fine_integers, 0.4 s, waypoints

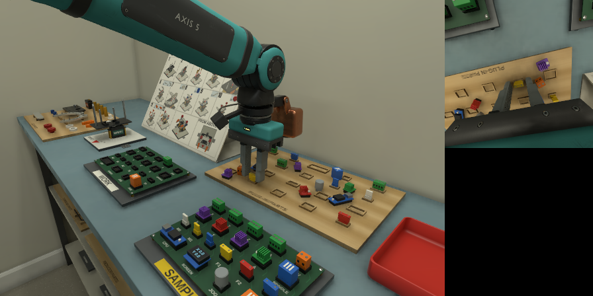R 705 -154 31, 0 0 -100, 22 97 0, 30. Camera 216 -405 313, 77 52 -38, 56 -83 0
70512,-15448,3143,3513,31206,25,2971

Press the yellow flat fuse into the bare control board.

70504,-15425,2991,3463,31209,27,0
